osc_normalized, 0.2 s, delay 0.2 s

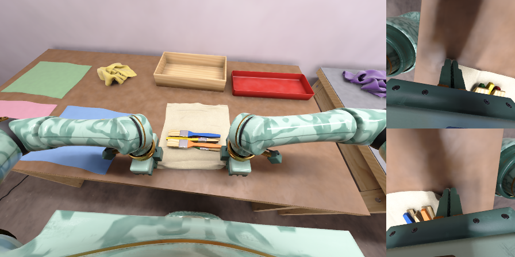R 324 -109 22, 0 0 -100, -100 0 0, 2. L 313 147 15, 0 1 -100, 100 2 0, 3. Base. Camera 169 4 480, 54 3 -84, 6 -100 0

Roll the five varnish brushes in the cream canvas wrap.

[0.012, 0.001, 0.055, 0.003, -0.041, 0.000, 0.94, 0.024, -0.004, 0.078, 0.003, -0.043, 0.000, 0.94, 0.000, 0.000, 0.000]
